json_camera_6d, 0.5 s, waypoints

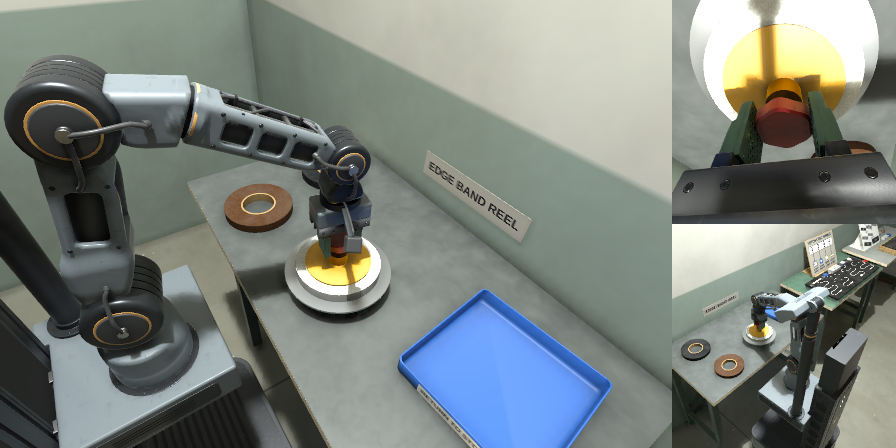R 5 35 696, -2 74 67, -93 23 -28, 45. Base. Camera 1421, 2 -74 -67
{"arm": {"position": [0.005, 0.035, 0.696], "rotation": [0.363, 0.627, -0.689, -0.932, 0.228, -0.283], "gripper": 0.045}, "base": [0.000, 0.000, 0.000]}

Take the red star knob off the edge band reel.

{"arm": {"position": [0.006, 0.032, 0.694], "rotation": [0.837, 0.380, -0.395, -0.547, 0.546, -0.634], "gripper": 0.035}, "base": [0.000, 0.000, 0.000]}
